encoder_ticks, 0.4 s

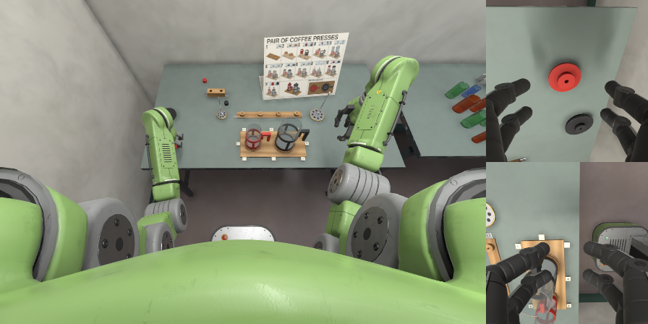R joints 24 -11 86 35 125 142 -79, 483 -374 261, 0 0 -100, -100 0 0, 37, tips 18 -26 146, 18 27 146, -18 27 146, -18 -27 146. L joints 12 -1 20 87 135 106 41, 527 341 113, 25 26 -93, 1 96 27, 84, tips 18 50 147, 18 -50 147, -18 -50 147, -18 50 147. Torso joints 832. Base. Head 0 66. Camera 93 0 856, 40 0 -91, 0 -100 0
2320,1919,3025,2451,3471,3661,1149,37,18,-26,146,18,27,146,-18,27,146,-18,-27,146,2182,2036,2273,3033,3585,3252,2516,84,18,50,147,18,-50,147,-18,-50,147,-18,50,147,832,0,0,2048,2048,2799

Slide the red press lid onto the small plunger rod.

2320,1919,3024,2451,3471,3661,1149,37,18,-27,146,18,27,146,-18,27,147,-18,-27,146,2157,2060,2171,3021,3603,3013,3093,84,18,50,147,18,-50,147,-18,-51,147,-18,50,147,832,0,0,2048,2048,2798
